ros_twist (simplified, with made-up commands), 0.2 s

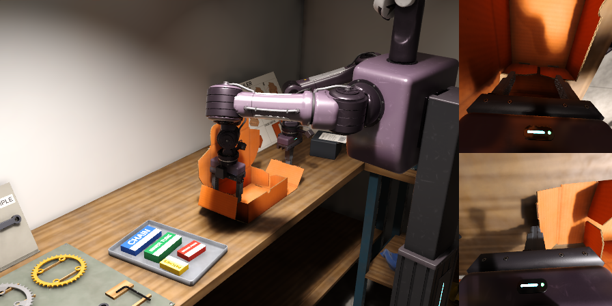R 536 -167 909, 0 -1 -100, -13 99 -1, 0. L 493 211 932, 2 0 -100, -99 -14 -2, 83. Base. Camera -602 1311 1770, 64 -65 -41, -71 -70 1

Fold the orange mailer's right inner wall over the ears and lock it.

right_twist: {linear: {x: -0.013, y: 0.101, z: 0.028}, angular: {x: 0.05, y: 0.01, z: -0.01}}
right_gripper: {position: 0.000}
left_twist: {linear: {x: 0.000, y: 0.000, z: 0.000}, angular: {x: 0.00, y: 0.00, z: 0.00}}
left_gripper: {position: 0.085}
cmd_vel: {linear: {x: 0.000, y: 0.000}, angular: {z: 0.00}}
